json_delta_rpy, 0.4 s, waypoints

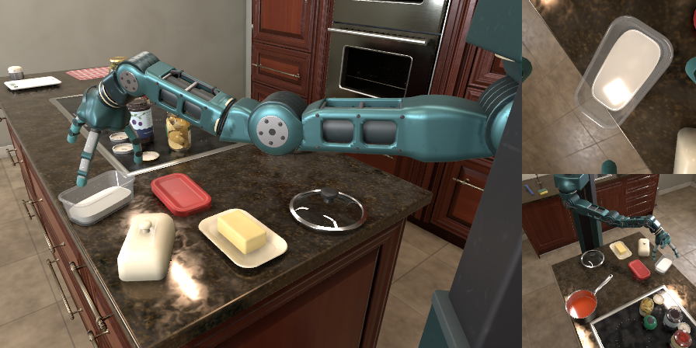R 242 724 134, 8 33 -94, -38 -86 -34, 148, tips 0 -84 153, 73 42 153, -73 42 153. Camera -445 298 478, 88 10 -46, 12 -99 2

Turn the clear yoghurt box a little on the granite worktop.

{"arm": {"position": {"x": -0.3, "y": 0.0, "z": -49.2}, "rotation": {"roll": -0.1, "pitch": -0.5, "yaw": 0.0}, "thumb": {"thumb_x": 0.0, "thumb_y": 0.1, "thumb_z": 0.0}, "middle": {"middle_x": 0.1, "middle_y": 0.0, "middle_z": 0.0}}}
